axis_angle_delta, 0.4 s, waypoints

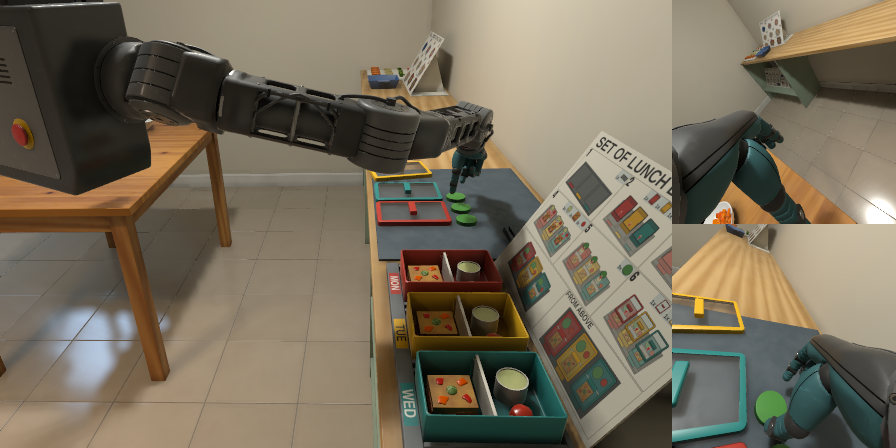R 642 -533 49, 3 17 -98, 100 -6 2, 35, tips 15 12 125, 15 81 125, 6 43 74, -10 40 66. L 380 382 237, 0 0 -100, -100 0 0, 96, tips 15 12 123, 21 -106 124, 4 -106 125, -13 -107 122. Base. Camera -469 -824 495, 77 45 -44, 49 -87 -3

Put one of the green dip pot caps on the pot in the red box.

right position: -0.3 0.1 -2.9; rotation: -0.41 -0.24 0.88 0.4; gripper: 3.5; thumb: 0.0 0.0 0.0; middle: 0.0 0.0 0.0; ring: 0.0 0.0 -0.1
left position: 0.0 0.0 0.0
base: 0.0 0.0 0.0
